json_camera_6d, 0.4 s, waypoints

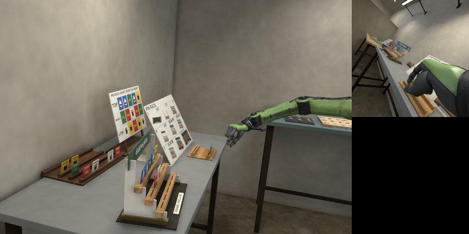R 279 138 1581, -50 85 -15, -63 -48 -61, 0, tips 20 41 124, 21 67 126, 5 35 76, -9 33 67. Base. Camera 552, 7 -97 -23
{"arm": {"position": [0.279, 0.138, 1.581], "rotation": [0.591, 0.209, -0.779, -0.634, -0.477, -0.609], "gripper": 0.000, "thumb": [0.020, 0.041, 0.124], "index": [0.021, 0.067, 0.126], "middle": [0.005, 0.035, 0.076], "ring": [-0.009, 0.033, 0.067]}, "base": [0.000, 0.000, 0.000]}

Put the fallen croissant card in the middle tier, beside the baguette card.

{"arm": {"position": [0.230, 0.124, 1.577], "rotation": [0.159, 0.344, -0.926, -0.682, -0.640, -0.355], "gripper": 0.000, "thumb": [0.019, 0.041, 0.124], "index": [0.021, 0.067, 0.126], "middle": [0.005, 0.034, 0.077], "ring": [-0.009, 0.032, 0.067]}, "base": [0.000, 0.000, 0.000]}
